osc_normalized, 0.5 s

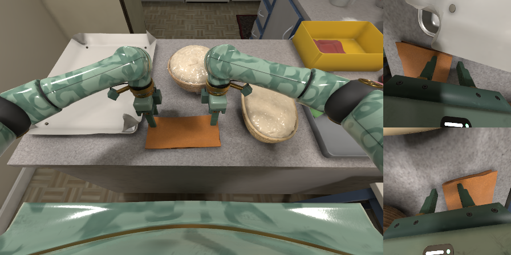R 442 -74 18, -12 0 -99, -99 -4 12, 48. L 433 133 19, -12 -6 -99, 99 2 -13, 48. Base. Head 0 60. Camera 119 0 498, 50 0 -87, 0 -100 0

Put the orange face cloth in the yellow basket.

[-0.006, 0.001, -0.019, 0.000, 0.000, 0.000, 0.21, -0.004, 0.000, -0.025, 0.001, 0.000, 0.014, 0.21, 0.000, 0.000, 0.000, 0.000, 0.000]
